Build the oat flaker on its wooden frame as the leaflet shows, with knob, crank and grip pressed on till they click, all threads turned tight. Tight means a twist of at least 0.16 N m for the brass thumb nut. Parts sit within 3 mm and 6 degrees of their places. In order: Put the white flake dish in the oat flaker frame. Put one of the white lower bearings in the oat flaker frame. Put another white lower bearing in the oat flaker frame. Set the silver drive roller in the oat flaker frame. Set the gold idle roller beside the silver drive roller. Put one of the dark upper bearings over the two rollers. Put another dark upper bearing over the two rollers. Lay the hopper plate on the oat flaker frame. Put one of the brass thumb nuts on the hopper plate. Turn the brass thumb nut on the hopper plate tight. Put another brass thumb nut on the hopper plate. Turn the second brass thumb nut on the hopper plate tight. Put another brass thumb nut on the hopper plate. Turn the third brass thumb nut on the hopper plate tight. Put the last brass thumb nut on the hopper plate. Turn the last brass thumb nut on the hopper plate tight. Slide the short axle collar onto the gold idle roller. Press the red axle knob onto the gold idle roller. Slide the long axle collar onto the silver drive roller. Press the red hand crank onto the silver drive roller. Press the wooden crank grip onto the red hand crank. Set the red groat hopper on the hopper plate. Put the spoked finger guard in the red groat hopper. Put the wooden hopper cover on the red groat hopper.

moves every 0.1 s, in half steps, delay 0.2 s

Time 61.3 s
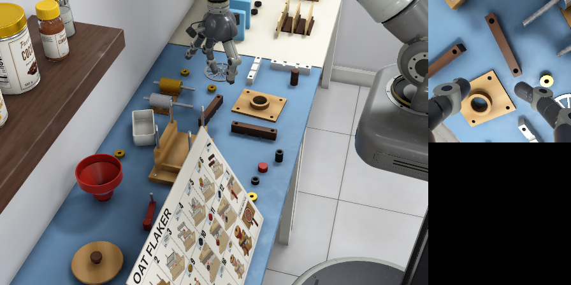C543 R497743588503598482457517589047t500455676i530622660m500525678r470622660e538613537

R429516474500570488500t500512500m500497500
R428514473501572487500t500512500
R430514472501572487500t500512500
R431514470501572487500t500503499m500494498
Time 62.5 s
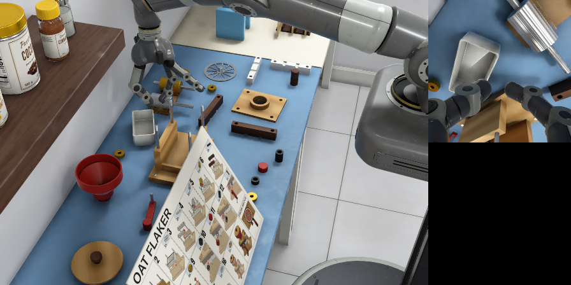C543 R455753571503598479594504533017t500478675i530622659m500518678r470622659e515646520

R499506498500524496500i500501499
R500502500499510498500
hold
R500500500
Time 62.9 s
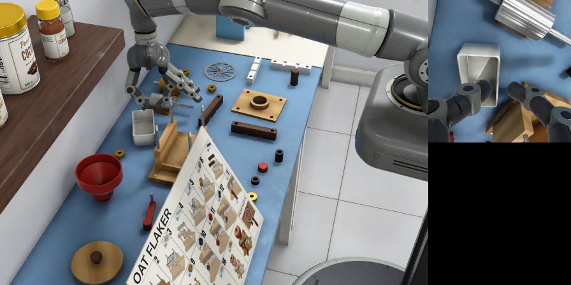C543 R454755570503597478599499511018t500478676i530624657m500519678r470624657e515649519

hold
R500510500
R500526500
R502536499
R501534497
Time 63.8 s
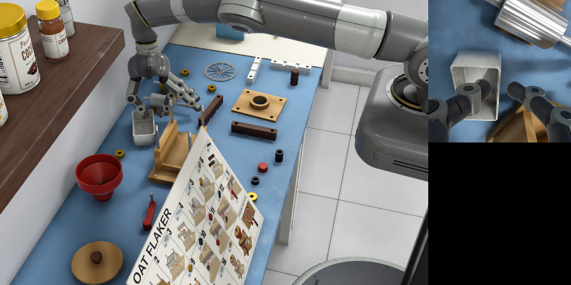C543 R454764570503597478599500513018t500478676i530625657m500519678r470624657e514654520

R500500500
hold
hold
Rt500505500m500496500
hold
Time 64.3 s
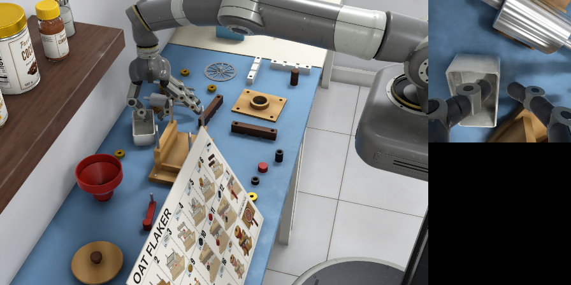C543 R454765570503598478599500513018t500478676i530625657m500519678r470624657e514655520

Rt500505500m500495500
Rt500505500m500495500
Rt500505500m500496500
R500500500t500505500m500495500
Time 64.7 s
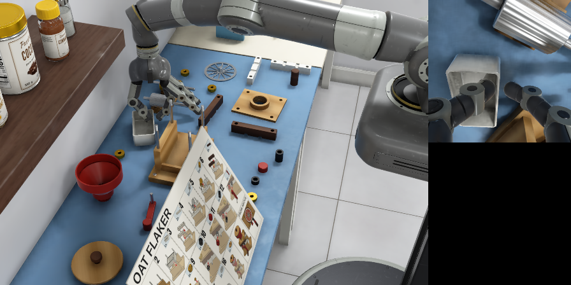C543 R454765570503598478599500513007t500484676i530625657m500514678r470624657e514655520

Rt500499500m500495500
R500500500t500498500m500495500
Rt500504499i500499501m500495498
Rt500512496i500494505m500488494r500496503
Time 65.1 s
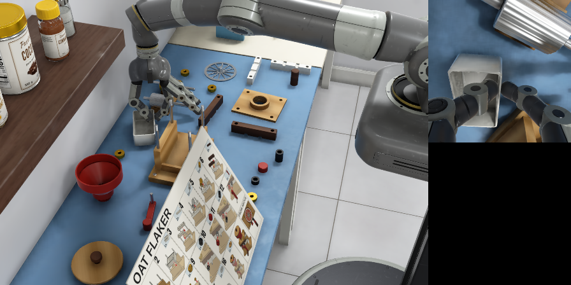C543 R454765570503598478599500513001t500485676i530625657m500510678r470624657e514655520

Rt500518492i500493506m500480488r500493506
R500500500t500517492i500492506m500477488r500493506
Rt500517492i500492506m500476487r500492506
Ri500492506r500492506
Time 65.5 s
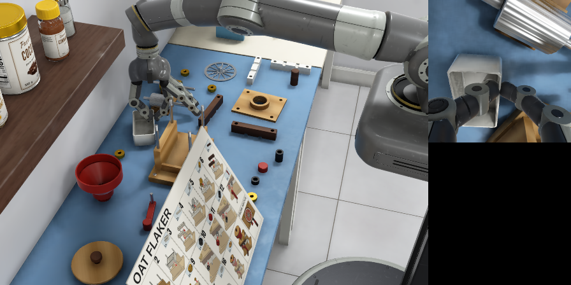C543 R454765569503598478599500513000t500488675i530618663m500509677r470619662e514655520

Ri500492505r500492506
Ri500509493r500509493
Ri500510493r500508494
Ri500510493r500506495
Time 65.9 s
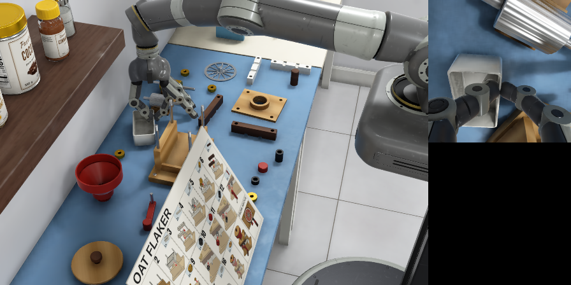C543 R454765569503598478599500513000t500489675i530612667m500509677r470613667e514655520

Ri500508493r500505496
Ri500504497r500505495
Ri500503497r500506494
hold
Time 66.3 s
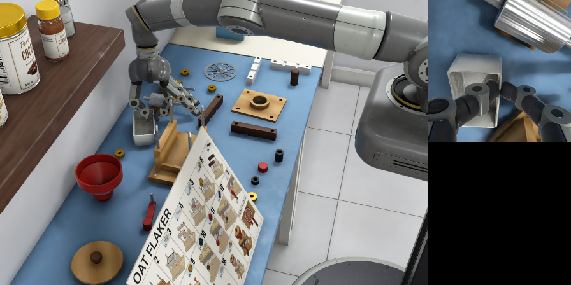C543 R454765569503598478599500513000t500489675i530624658m500509677r470622660e514655520

hold
hold
hold
R500478500e498492494
R500458500500502500500
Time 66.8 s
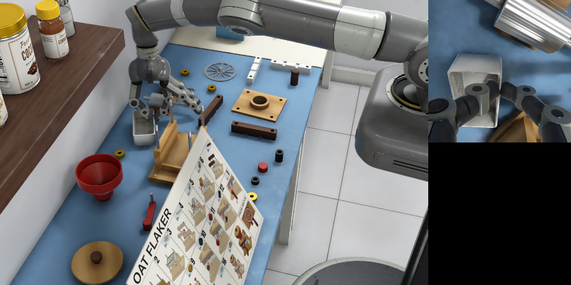C543 R454765569503598478599500513000t500489675i530625656m500509677r470625656e514655520

R502452499500504500500
R502460496500510500500
R503480493500524500500
R507502488500538500500
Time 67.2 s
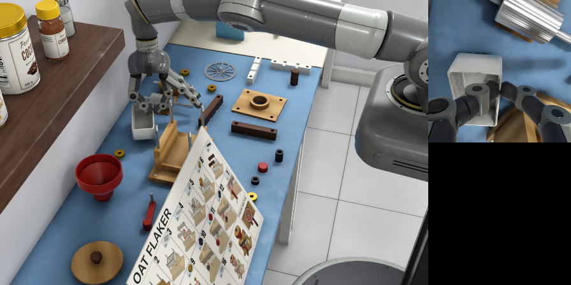C543 R454758569502598478600500510000t500489675i530625656m500509677r470625656e514649518

R512510485500548500500
R513506482500552500500
R512504485500542500500
R508502490498528501500
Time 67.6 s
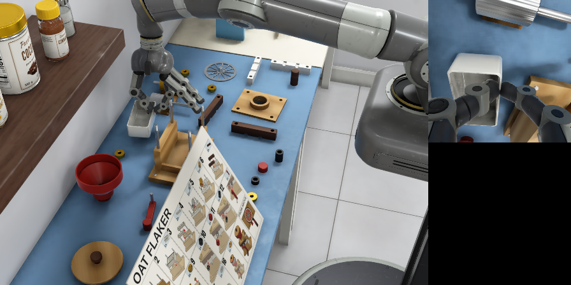C543 R456757567495598479598500479000t500489675i530625656m500509677r470625656e514645511

R504500495498514501500
hold
R500498500500500500500
hold
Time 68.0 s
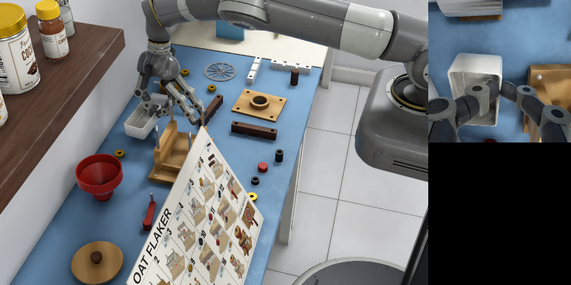C543 R457758565491597479592500461000t500489675i530625656m500509677r470625656e514644508

R500502500
R501514502498500501500
R499526503497500502500
R498526501
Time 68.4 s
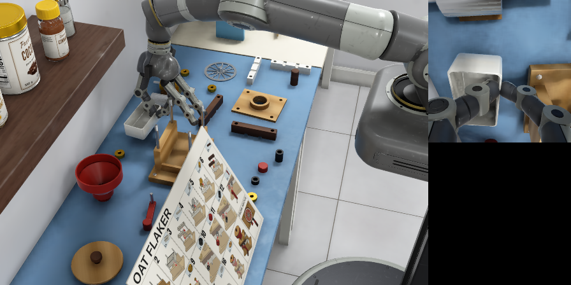C543 R457759565491597479592500461000t500489675i530625656m500509677r470625656e514645509

R498520501498498501500
R502516499
R500514500
hold
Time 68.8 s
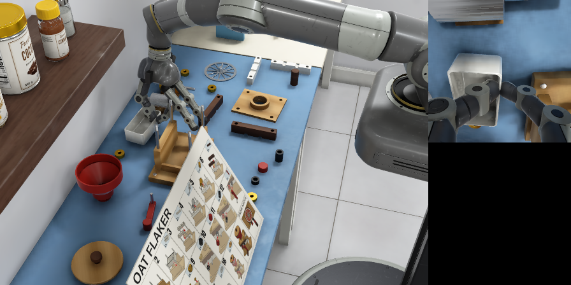C543 R457764565491597477593500462000t500489675i530625656m500509677r470625656e513648511

hold
hold
hold
R501500502t500508496m500487494r500500501
Rt500499500m500499500r500501500
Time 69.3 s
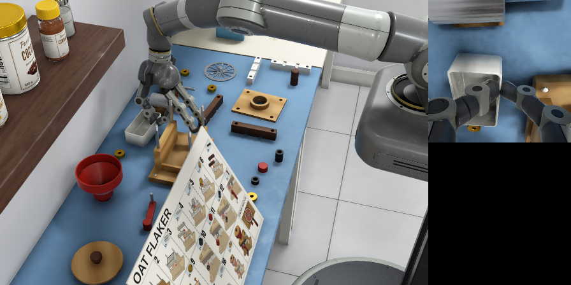C543 R457765565490597477593500462000t500489675i530625656m500509677r470625656e513649511

Rt500498500m500501500r500499500
Rt500498500m500502500
Rt500497500m500503500
Rt500493500m500508500r500499500
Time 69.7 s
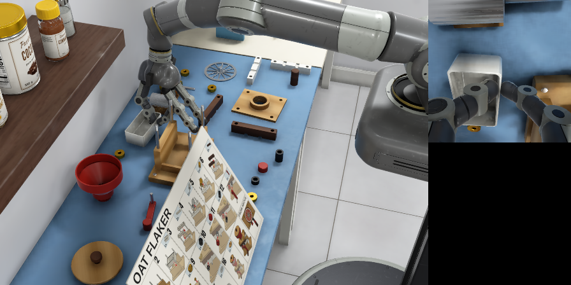C543 R457765565490597477593500462001t500486676i530625656m500511678r470623659e513649511

Rt500493500m500508500
Ri500499501r500505495
Rr500507494
hold
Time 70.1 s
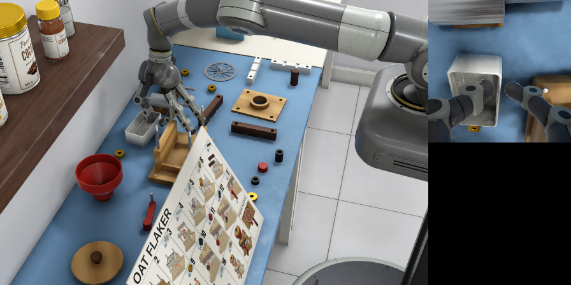C543 R457765565490597477593500462015t500480676i530625656m500518678r470618663e513649511

Rr500503497
Rr500503497
hold
hold
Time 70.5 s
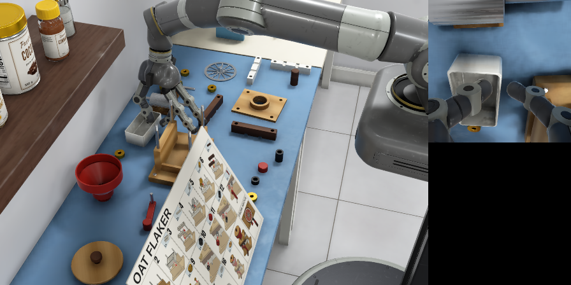C543 R457765565490597477593500462017t500479676i530625657m500519678r470621660e513649511

R501472502r500505496
R503448505500498500500e505472492
R503450505502482503500r500502498
R502468499504464507500
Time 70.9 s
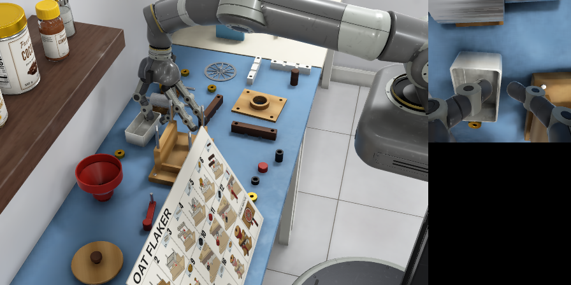C543 R457760566490597478593501463018t500479676i530625657m500519678r470624657e514645510

R499476498506444510500
R500480493509430513500
R500480488509426513500
R498480482509426511500
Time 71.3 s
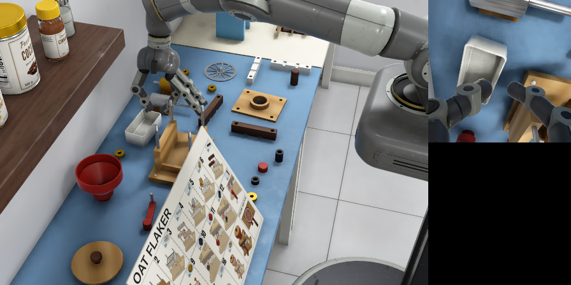C543 R457754565491597479600509502018t500479676i530625657m500519678r470624657e516639511

R499482479509426511500
R499482477508426512500
R499480477505426511500
R498480475506426510500
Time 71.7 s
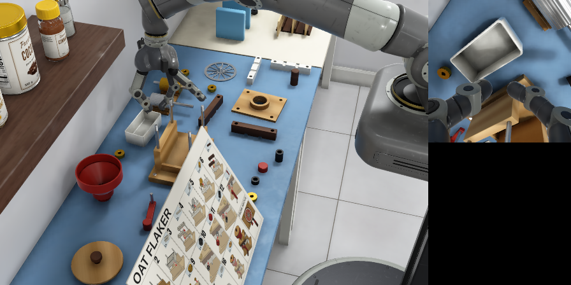C543 R457750561494598481581516557018t500479676i530625657m500519678r470624657e518631511

R498482475506424510500e508478495
R498482475505424508500
R499484477505426508500
R500482478504426509500
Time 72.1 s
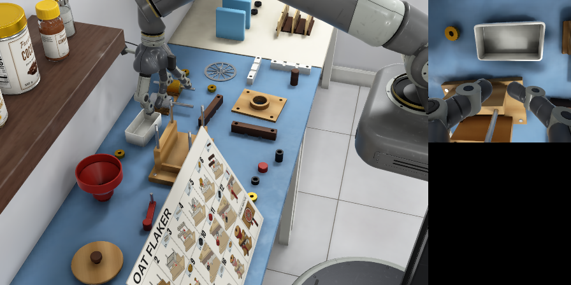C543 R457746555497598483535517592018t500479676i530625657m500519678r470624657e521626510

R501484476503424508500
R501484476504424507500
R499484477504426507500
R500484478503424505500
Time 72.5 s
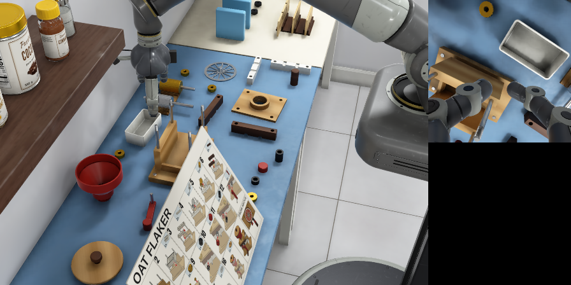C543 R457742550499599485477514596018t500479676i530625657m500519678r470624657e524620511

R500486478503424505500
R499486477502426506500
R499488477500424504500
R498488482502424503500
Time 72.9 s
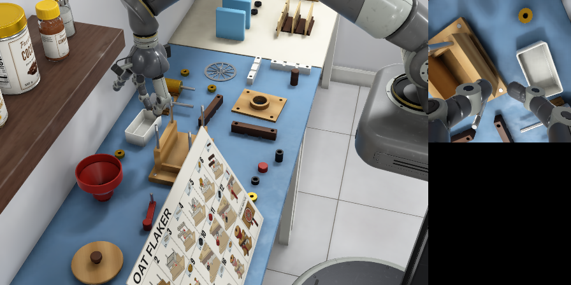C543 R457739545502599488427510568018t500479676i530625657m500519678r470624657e527616512

R496492483502424503500
R495494484500424504500
R492496488500424504500
R487500494502424503500e496506505
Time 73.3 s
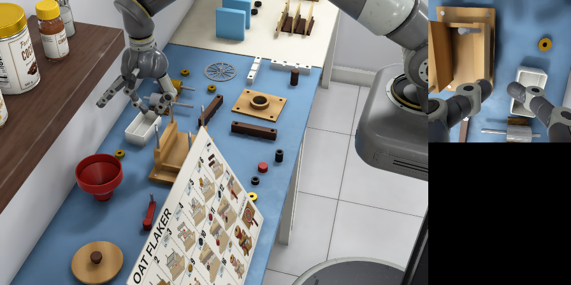C543 R456737541505600491401506515018t500479676i530625657m500519678r470624657e528614514

R481510503502426503500e491516508
R473520510502426506500e490524521
R463530524501426509500e486534530
R458536531501424509500
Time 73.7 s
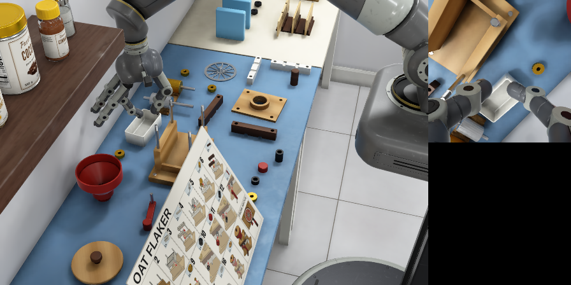C543 R452739542505600496409503458018t500479676i530625657m500519678r470624657e527617517

R462546529503426508500
R468552525503432508500
R481546515503448505500
R493534507502464503500
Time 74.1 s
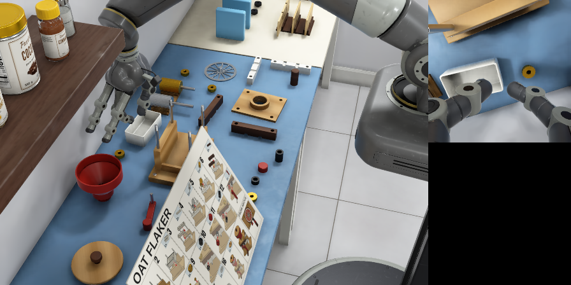C543 R444749548501600499446500416018t500479676i530625657m500519678r470624657e523628525

R497518502502480503500
hold
hold
hold
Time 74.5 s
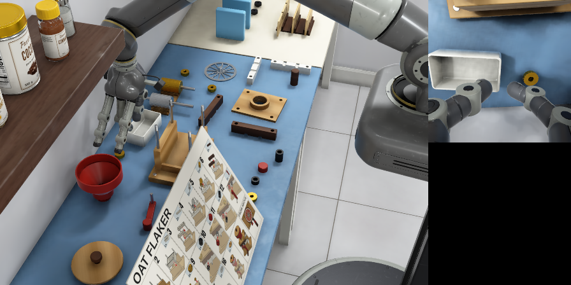C543 R443754549500600500461500408018t500479676i530625657m500519678r470624657e522631526

hold
R499520498
R499540498
R499544498
R499538498
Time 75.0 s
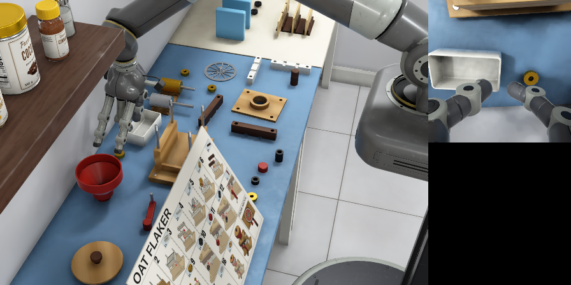C543 R442756549500600500461500408018t500479676i530625657m500519678r470624657e521633527

R499530498
R500522500
R500512500
hold
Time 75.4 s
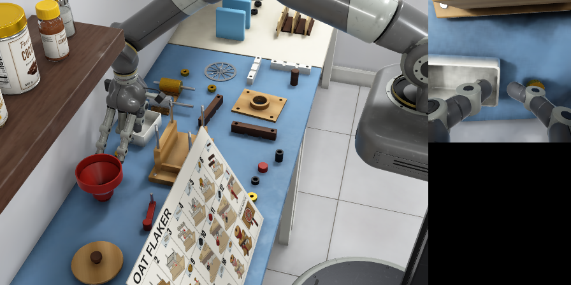C543 R442764549500600500461500408018t500479676i530625657m500519678r470624657e520638527

hold
hold
Rt500504500m500497500
Rm500496500
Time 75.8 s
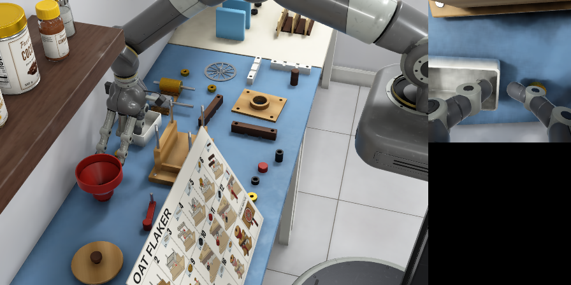C543 R442765549500600500461500408017t500479676i530625657m500519678r470624657e520638527

Rt500504500m500496500
Rt500504500m500496500
Rt500504500m500496500
Rt500504500m500496500
Rt500504500m500496500
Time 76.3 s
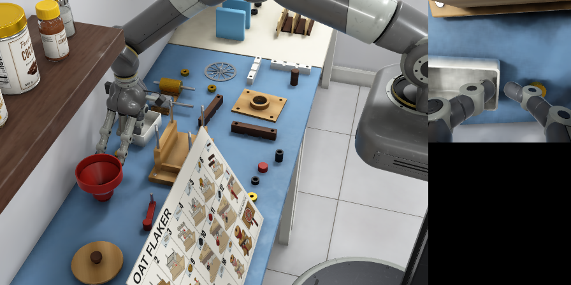C543 R442765549500600500461500408008t500483676i530625657m500515678r470624657e520638527

R500500500t500499500m500496500
Rm500496500
Rt500504499m500495498
Rt500514495i500495504m500482491r500495504
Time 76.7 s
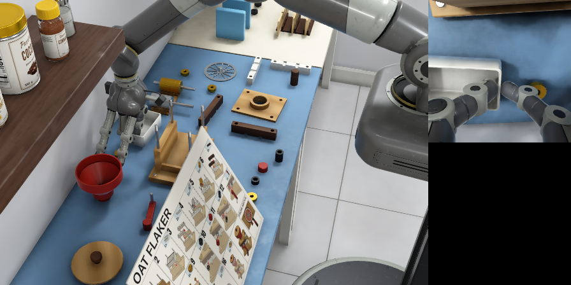C543 R442765549500600500461500408002t500485676i530625657m500510678r470624657e520638527

Rt500522490i500493506m500470483r500493506
Rt500523488i500493506m500467479r500492506
Rt500523488i500492506m500466479r500492506
Ri500492506r500492506
R500500500i500492506m500467480r500492505
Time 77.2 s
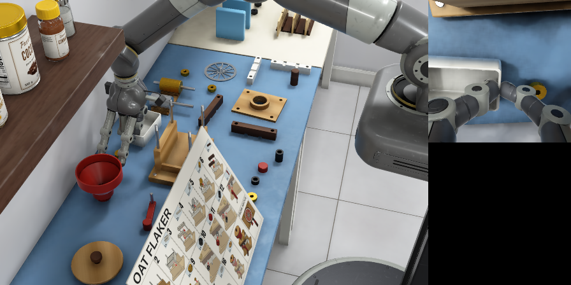C543 R442765549500600500461500408000t500488675i530618663m500508677r470617663e520638527

Ri500492505r500492505
Ri500492505r500492505
Ri500493504r500492505
Ri500493504r500492505
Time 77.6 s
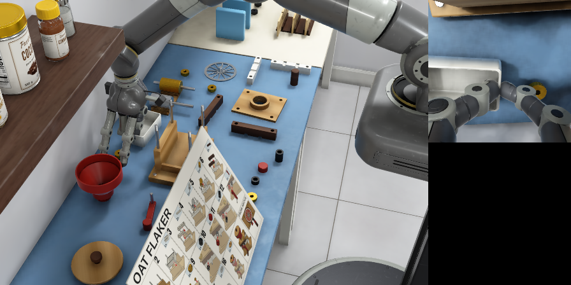C543 R442765549500600500461500408000t500488675i530607670m500508677r470607670e520638527

Rr500493504
R500494500
R500474500i500497501r500498501
R500448500500502500500
